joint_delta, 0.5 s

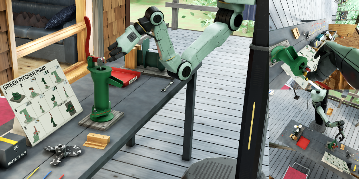R joints -64 55 101 -21 -107 -66, 478 560 1134, 78 -15 -61, -1 97 -24, 40, tips 19 15 148, 19 96 150, 8 53 89, -13 48 79. Torso joints 515. Base. Camera -402 2272 1761, 38 -84 -38, -91 -41 1

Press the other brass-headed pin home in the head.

R438531499446461511499t500500500i500500500m500500500r500500500 B500500500
